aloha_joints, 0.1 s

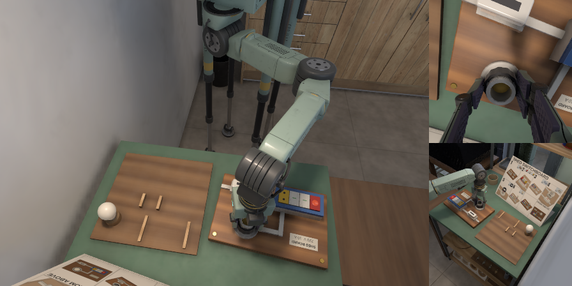R joints -75 95 83 81 86 98 139, 712 329 840, 0 -1 -100, -57 82 -1, 48. Torso joints 581. Base. Camera 947 376 1476, -52 -30 -80, -49 87 -1
[-1.304, 1.655, 1.444, 1.407, 1.501, 1.709, 2.425, 0.40, 0.581, 0.000, 0.000, 0.000]

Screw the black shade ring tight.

[-1.302, 1.655, 1.444, 1.404, 1.502, 1.710, 2.440, 0.36, 0.581, 0.000, 0.000, 0.000]
